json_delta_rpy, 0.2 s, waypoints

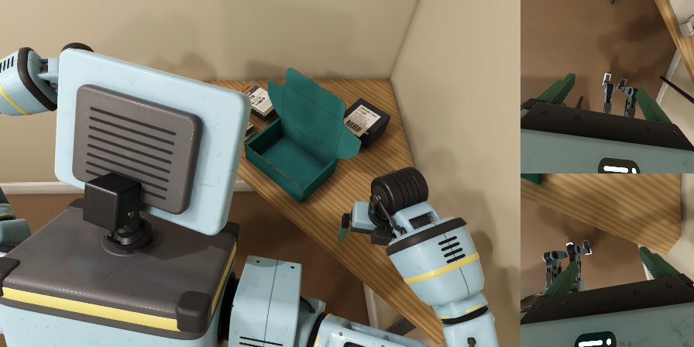R 279 -440 200, 0 0 -100, 0 -100 0, 110. L 457 214 231, 0 0 -100, 0 -100 0, 110. Base. Camera -76 -269 945, 54 11 -83, 17 -98 -1

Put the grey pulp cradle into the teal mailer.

{"right": {"position": {"x": 0.9, "y": 0.9, "z": 0.1}, "rotation": {"roll": -0.1, "pitch": 0.1, "yaw": 0.0}}, "left": {"position": {"x": 1.1, "y": 1.0, "z": -0.7}, "rotation": {"roll": 0.0, "pitch": 0.1, "yaw": 0.0}}, "base": {"forward": 24.9, "left": 22.5, "turn_left": -8.5}}
